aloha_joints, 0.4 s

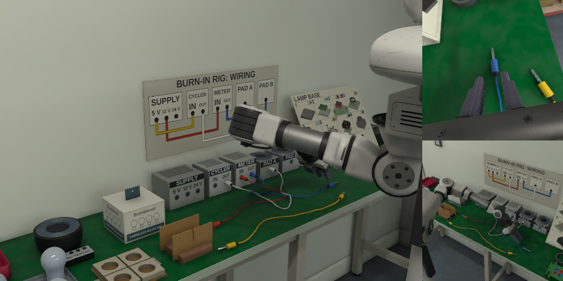R joints -21 100 108 108 77 29 14, 649 -383 59, -1 -66 -75, -100 3 -1, 26. Torso joints 616. Base. Camera -127 924 637, 68 -67 -29, -70 -72 0
[-0.374, 1.740, 1.881, 1.886, 1.341, 0.514, 0.237, 0.24, 0.616, 0.000, 0.000, 0.000]

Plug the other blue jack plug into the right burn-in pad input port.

[-0.369, 1.730, 1.874, 1.880, 1.330, 0.527, 0.262, 0.24, 0.616, 0.000, 0.000, 0.000]
